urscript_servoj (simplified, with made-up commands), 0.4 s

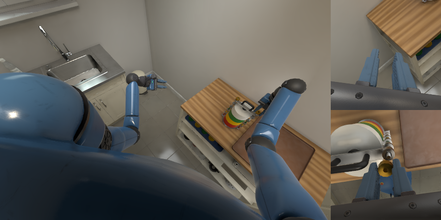R joints 13 42 71 0 -113 -167, 644 -345 1132, 0 0 -100, -44 -90 0, 25. L joints 26 14 98 56 -87 80, 602 265 1139, 60 -63 -50, -78 -32 -53, 26. Torso joints 845. Base. Camera 91 28 1755, 46 21 -86, 41 -91 0
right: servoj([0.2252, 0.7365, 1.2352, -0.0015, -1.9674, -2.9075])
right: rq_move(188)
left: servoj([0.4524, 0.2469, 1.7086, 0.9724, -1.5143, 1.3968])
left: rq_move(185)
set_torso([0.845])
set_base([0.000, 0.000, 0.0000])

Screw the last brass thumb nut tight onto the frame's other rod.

right: servoj([0.2254, 0.7368, 1.2304, -0.0016, -1.9626, -2.9066])
right: rq_move(254)
set_base([0.000, 0.000, 0.0001])
